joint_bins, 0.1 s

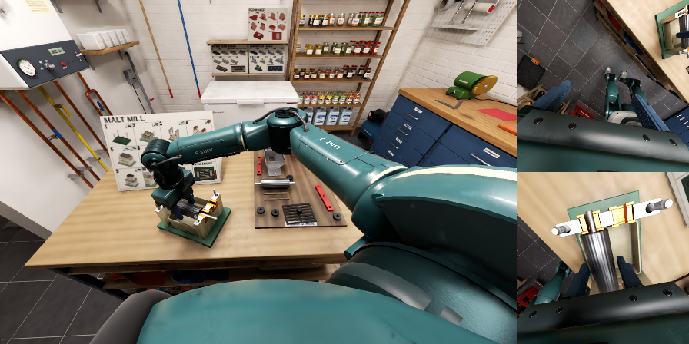R joints 84 13 -97 78 -95 80 27, 494 -17 102, 1 0 -100, 63 -78 0, 51. L joints 128 70 -93 127 122 -108 62, 298 271 368, 0 0 -100, 0 -100 0, 110. Torso joints 481. Base. Head -32 43. Camera 100 -44 555, 62 -39 -68, -53 -85 0

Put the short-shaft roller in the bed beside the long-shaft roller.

130 128 129 129 129 130 128 117 128 128 128 128 128 128 128 255 128 128 128 128 128 128
